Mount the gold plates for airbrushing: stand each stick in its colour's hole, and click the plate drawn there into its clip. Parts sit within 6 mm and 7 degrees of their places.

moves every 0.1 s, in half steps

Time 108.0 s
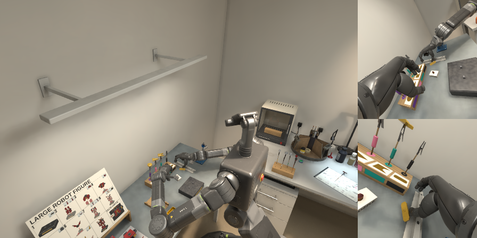C529 R502792591461592511424462553058t514511624i524584626m507584625r490540566l478539560e617751586 L485762527516591538490539409040t515481625i524426626m506426626r490460566l478461560e482734411

R502504484488500512500
R504506486490500511500t502497500
R502506486493500509500t504496500
R500502486t503496500
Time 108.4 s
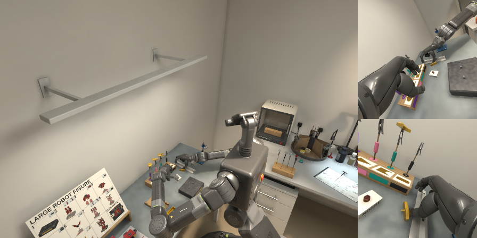C529 R502792589455589506427460555060t515510624i524584626m507584625r490540566l478539560e620753584 L485762527516591538490539409040t515481625i524426626m506426626r490460566l478461560e482734411

R500494488499502506500t501499500
R500492486501502504500
R502492484501502504500t499500500
R502490488501500504500
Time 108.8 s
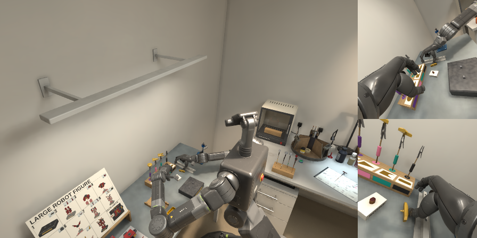C529 R502791586453588507429457556060t515509624i524584626m507584625r490540566l478539560e620755582 L485762527516591538490539409040t515481625i524426626m506426626r490460566l478461560e482734411

R502492488501500504500
R500492486
R500490488500502502500
R501482496500500502500e501494508
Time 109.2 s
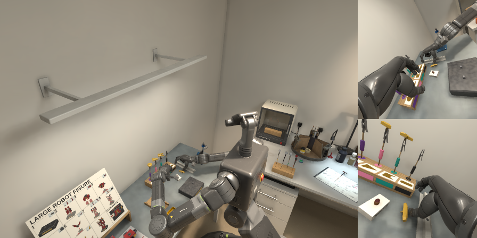C529 R502790584451587507430456556060t515509624i524584626m507584625r490540566l478539560e621756581 L485762527516591538490539409040t515481625i524426626m506426626r490460566l478461560e482734411

R503474505t500503500i500498499m499498500e502484516
R503476507501494496500t500504500i500499500l501501499
R506486501499490490500t500507500i500498500m500497500r500500497l501501498
R507494493498484484500t500501500i500499500m500500501r499500500l501500500
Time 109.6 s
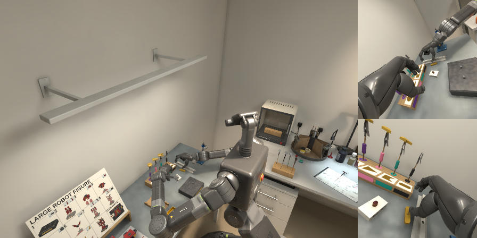C529 R503786584454589505425459552053t515514624i524583625m506581625r490540565l479539559e621752585 L485762527516591538490539409040t515481625i524426626m506426626r490460566l478461560e482734411

R510498487495478479500t500499500r500500501l500500501
R510498485496474475500m500501500
R510500485496474475500
R511500483496474475500
